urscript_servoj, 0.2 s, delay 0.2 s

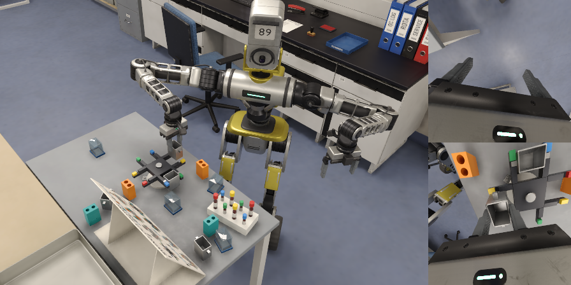R joints 125 79 -123 134 -84 87 -7, 307 -293 149, 0 0 -100, 87 -50 0, 39. L joints -6 82 20 128 -88 106 -116, 299 370 174, 0 0 -100, -46 89 0, 110. Torso joints 383. Base. Camera 1452 187 1202, -74 -20 -64, -27 96 2
servoj([2.1825, 1.3754, -2.1397, 2.3316, -1.4657, 1.5146, -0.1298]) # right
rq_move(164) # right
servoj([-0.1017, 1.4263, 0.3577, 2.2327, -1.5287, 1.8566, -2.0275]) # left
rq_move(0) # left
set_torso([0.383])
set_base([0.000, 0.000, 0.0000])

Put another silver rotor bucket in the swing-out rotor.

servoj([2.1852, 1.4099, -2.1405, 2.3451, -1.4747, 1.5355, -0.1198]) # right
rq_move(177) # right
servoj([-0.1020, 1.4262, 0.3577, 2.2335, -1.5291, 1.8569, -2.0269]) # left
